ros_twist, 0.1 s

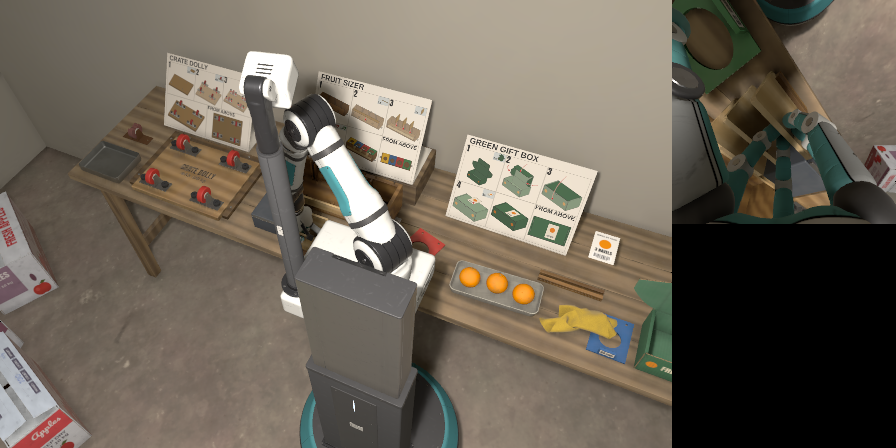R 246 374 104, 10 0 -100, 1 100 0, 85, tips 0 -119 127, 10 -2 147, 10 12 149, -11 13 149, -10 -2 147. Base. Camera -729 -339 1653, 54 32 -78, 44 -90 -7

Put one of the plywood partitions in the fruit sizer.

twist: {linear: {x: 0.000, y: 0.000, z: 0.000}, angular: {x: 0.00, y: 0.00, z: 0.00}}
gripper: {position: 0.068}
thumb: {thumb_x: 0.000, thumb_y: 0.000, thumb_z: 0.000}
index: {index_x: 0.000, index_y: 0.000, index_z: 0.000}
middle: {middle_x: 0.000, middle_y: 0.000, middle_z: 0.000}
ring: {ring_x: 0.013, ring_y: 0.003, ring_z: 0.000}
little: {little_x: 0.000, little_y: 0.000, little_z: 0.000}
cmd_vel: {linear: {x: 0.000, y: 0.000}, angular: {z: 0.00}}
